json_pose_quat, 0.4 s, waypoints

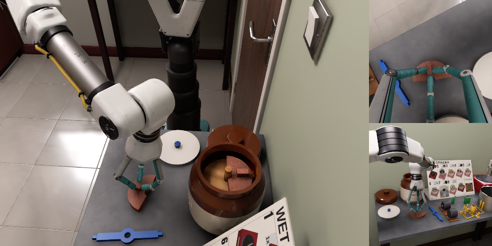R 563 14 41, 3 -19 -98, -68 72 -16, 14, tips 0 -15 198, 11 6 198, -12 7 198. Camera 949 232 703, -68 -16 -72, -22 98 -2
{"arm": {"position": [0.563, 0.014, 0.041], "rotation": [0.019, 0.365, -0.926, 0.096], "gripper": 0.014, "thumb": [0.000, -0.015, 0.198], "index": [0.011, 0.006, 0.198], "middle": [-0.012, 0.007, 0.198]}}

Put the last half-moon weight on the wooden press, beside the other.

{"arm": {"position": [0.564, 0.014, 0.042], "gripper": 0.036, "thumb": [0.000, -0.024, 0.199], "index": [0.020, 0.012, 0.199], "middle": [-0.022, 0.012, 0.199]}}
